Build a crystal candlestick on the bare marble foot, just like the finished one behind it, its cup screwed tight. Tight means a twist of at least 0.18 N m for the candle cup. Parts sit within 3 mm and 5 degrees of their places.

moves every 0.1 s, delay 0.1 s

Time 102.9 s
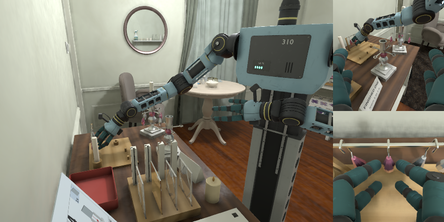C519 R414613465433569474464500593018t519483631i519517631m481517631r481483631e516550511 L552558430425518563564500577112t519566631i519434631m481434631r481566631e667561377

Rt500509496i500487495m500487495r500513495
Rt500514494i500480491m500480491r500520491
Rt500512495i500482492m500484493r500516493
Ri500483493m500491496r500509496
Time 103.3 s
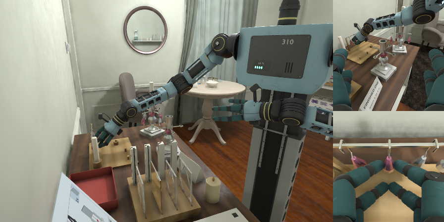C519 R414613465433569474464500593012t519487630i519515630m481506627r481494627e516550510 L552558430425518563564500577112t519566631i519434631m481434631r481566631e667561377

Rt500509497i500485494m500495498r500506498
Rt500508498i500486495m500496499r500504499
Rt500507498i500488496m500497499r500503499
Rt500506498i500489496m500498499r500502499
Rt500505498i500491497m500499500r500499500
R501497500t500503499i500495498m500503501r500497501
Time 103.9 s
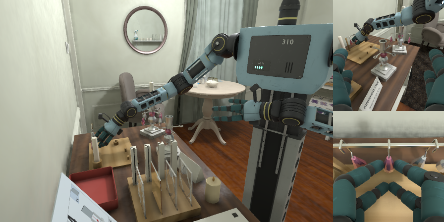C519 R414613465433569474464500593013t519486631i519515631m481507628r481493628e516550511 L552558430425518563564500577112t519566631i519434631m481434631r481566631e667561377

R501494500t500502500i500496499m500504502r500496502
R501491500m500504502r500496502
R502490500500500499500i500496499m500503501r500497501
R501491500502500496500t500502499i500497499m500503501
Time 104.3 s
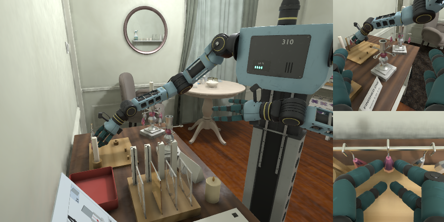C519 R414612465433569474464500593014t519485631i519515631m481510629r481490630e516549511 L552558430425517563564500577112t519566631i519434631m481434631r481566631e667561377

R501492500504500491500t500501499r500498500
R500494499505500487500i500498500m500503501r500498501
R500497499505500485500
R500501499504500488500t500504499i500494498m500498499r500502499
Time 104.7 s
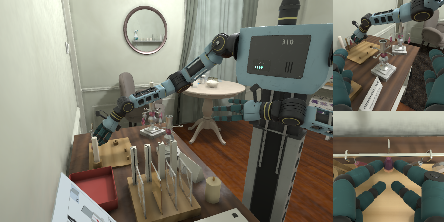C519 R414610465440576477464500593015t519485631i519516631m481513630r481487630e514547510 L552558430425518563564500577112t519566631i519434631m481434631r481566631e667561377

R501505500503500492500t500505498i500492497m500495498r500505498
R502509500
R502510501t500505499
R504509501t500504499r500501500
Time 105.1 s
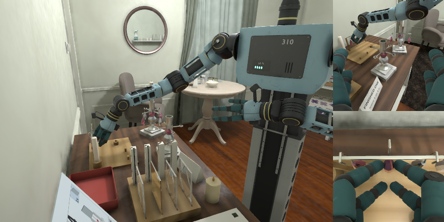C519 R414612465447582479464500593013t519486630i519515631m481509629r481491629e511546506 L552558430425517563564500577112t519566631i519434631m481434631r481566631e667561377

R507506502
R511503503t500503499i500494498m500501501r500499501
R514501505t500502499i500496498m500503501r500497501
R517498506i500497499r500497501e508499521
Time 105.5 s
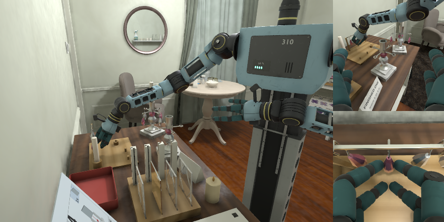C519 R416615465447582479464500593013t519486631i519515631m481509629r481491629e512547506 L552558430425518563564500577112t519566631i519434631m481434631r481566631e667561377

R520496507t500501500m500504501r500496501
R522490507t500502500m500502501r500498501
R524482508t500503499i500494498m500499500r500501500
R527474508500498500500t500504498m500497499r500503499
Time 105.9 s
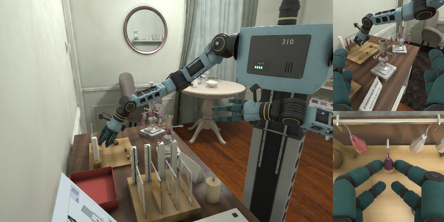C519 R422613468447582480464500593014t519485631i519515631m481512630r481488630e515546514 L552558430425517563564500576112t519566631i519434631m481434631r481566631e667561377

R530467508499495501500m500498499r500502499
R538463507499488502500t500503500i500495499
R547458504497481504500
R556455501497474505500t500504499i500493498m500498500r500502500
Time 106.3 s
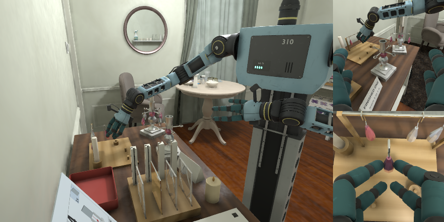C519 R431603471447581476458500591014t519486631i519515631m481510629r481490629e519541528 L552558430425517564564500576112t519566631i519434631m481434631r481566631e667561377

R562453498496470505500i500494498m500499500r500501500e535463549
R563451497495468506500t500503499i500495499m500501501r500499501e548484539
R562450499495468506500t500502499i500496499m500503501r500497501e561508527
R560449501494468506500i500497499e567526514
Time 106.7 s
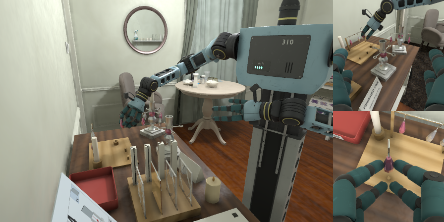C519 R451588470453576456431500573013t519486631i519515631m481509629r481491629e529529544 L552558430425517564564500576112t519566631i519434631m481434631r481566631e667561377

R560450502494468506500t500501500m500503501r500497501e565533503
R561451502493467505500i500498499e558534494
R563453501492467504500m500502501r500498501e548523494
R565462501491466503500e542520491
